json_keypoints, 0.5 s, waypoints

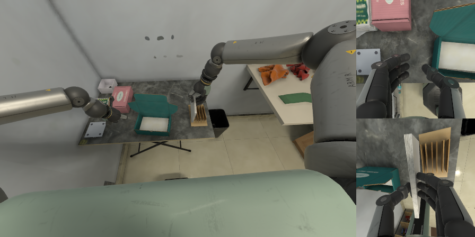R 604 -146 202, 3 23 -97, -9 -97 -23, 7, tips 0 -15 145, 23 10 146, 0 10 147, -23 10 146. L 544 315 152, 41 2 -91, -12 -99 -8, 26, tips 0 23 145, 23 -20 146, 0 -21 146, -23 -21 147. Camera 125 -4 753, 54 -4 -84, -8 -100 0
{"right": {"points": [600.6, -173.6, 318.9, 605.3, -132.8, 205.3, 602.9, -159.4, 199.0], "thumb": [0.0, -15.1, 144.5], "index": [23.0, 10.2, 146.2], "middle": [0.0, 10.0, 146.8], "ring": [-23.0, 10.1, 146.0]}, "left": {"points": [495.4, 312.5, 262.0, 541.6, 292.7, 150.6, 547.0, 338.1, 154.2], "thumb": [0.0, 22.7, 144.8], "index": [23.0, -20.4, 146.2], "middle": [0.0, -20.9, 146.4], "ring": [-23.0, -21.2, 146.8]}}

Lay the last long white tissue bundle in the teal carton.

{"right": {"points": [520.3, -133.6, 324.6, 547.1, -100.8, 211.9, 535.2, -115.9, 206.4], "thumb": [0.0, -7.6, 141.2], "index": [23.0, 6.6, 144.7], "middle": [0.0, 4.5, 144.2], "ring": [-23.0, 6.8, 144.5]}, "left": {"points": [495.8, 312.4, 261.5, 541.9, 292.5, 150.1, 547.3, 338.1, 153.8], "thumb": [0.0, 22.6, 144.6], "index": [23.0, -20.5, 146.1], "middle": [0.0, -20.8, 146.4], "ring": [-23.0, -21.2, 146.9]}}
